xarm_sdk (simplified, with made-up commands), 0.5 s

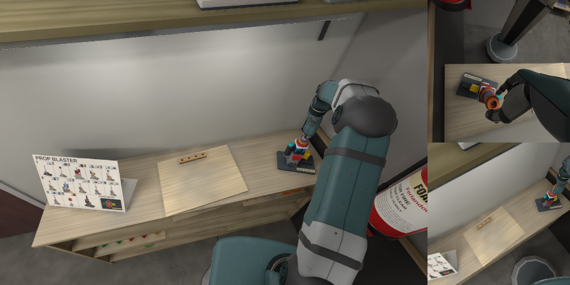R 674 -141 285, 56 -23 -80, -74 30 -60, 26, tips 15 18 125, 15 75 126, 6 43 74. Base. Head 11 51. Camera 15 187 927, 61 12 -78, 19 -98 0
arm.set_servo_cartesian([673.9, -141.1, 285.4, -143.0, 0.0, -112.2])
arm.set_gripper_position(230)
arm.move_thumb(15.0, 18.3, 124.6)
arm.move_index(15.1, 75.2, 125.6)
arm.move_middle(6.0, 43.2, 73.9)
base.move(0.0, 0.0, 0.0)
head.move(10.8, 51.3)

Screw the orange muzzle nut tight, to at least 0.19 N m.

arm.set_servo_cartesian([674.1, -141.1, 284.8, -143.0, 0.0, -112.3])
arm.set_gripper_position(26)
arm.move_thumb(15.5, 28.5, 123.4)
arm.move_index(15.6, 63.5, 124.5)
arm.move_middle(6.0, 43.3, 73.0)
